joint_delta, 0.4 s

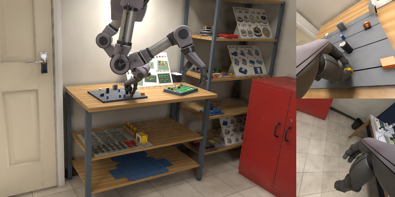R joints -15 3 140 0 -100 0, 313 -288 283, -21 -5 -98, 98 0 -21, 60, tips 15 9 125, 24 84 126, 5 84 125, -14 85 122, -36 84 110. L joints -42 1 98 -19 -88 152, 8 365 31, 0 1 -100, 82 -58 -1, 0, tips 13 -40 124, 21 -54 125, 5 -43 70, -11 -40 62, -27 -38 56. Torso joints 659. Base. Camera 103 -1605 564, 1 96 -27, 100 0 6

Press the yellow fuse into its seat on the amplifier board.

R500497500498500498501t500500500i500500500m500499500r500501500l500500500 L496500510500495498500t505481493i499518491m500500495r500499495l500499497 B500500500
